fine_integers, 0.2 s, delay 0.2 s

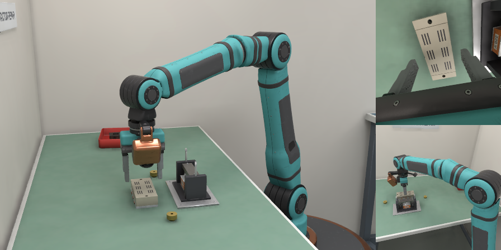R 616 411 924, 0 0 -100, -100 -9 0, 76. Camera 650 1530 1359, -13 -96 -26, -99 14 0
61555,41097,92444,23180,-21150,12,7609

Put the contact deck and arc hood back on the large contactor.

61545,41105,91359,23196,-21163,21,7609
